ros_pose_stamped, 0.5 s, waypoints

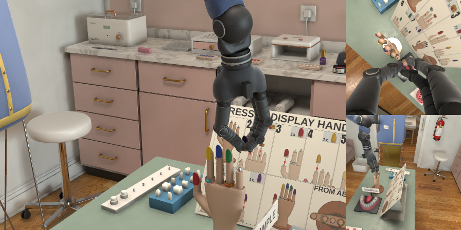R 924 -46 278, 6 16 -99, 73 67 15, 0, tips 0 -12 176, 15 16 179, -15 3 175. Camera 1251 -1059 715, -42 85 -33, 90 43 -3
pose: {position: {x: 0.9237, y: -0.0457, z: 0.2785}, orientation: {x: -0.399, y: -0.913, z: -0.084, w: 0.007}}
gripper: {position: 0.0000}
thumb: {thumb_x: 0.0000, thumb_y: -0.0120, thumb_z: 0.1765}
index: {index_x: 0.0152, index_y: 0.0158, index_z: 0.1790}
middle: {middle_x: -0.0152, middle_y: 0.0027, middle_z: 0.1747}

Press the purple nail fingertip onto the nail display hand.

pose: {position: {x: 0.9241, y: -0.0463, z: 0.2587}, orientation: {x: -0.400, y: -0.913, z: -0.083, w: 0.002}}
thumb: {thumb_x: 0.0000, thumb_y: -0.0022, thumb_z: 0.1726}
index: {index_x: 0.0152, index_y: -0.0011, index_z: 0.1720}
middle: {middle_x: -0.0152, middle_y: 0.0010, middle_z: 0.1738}
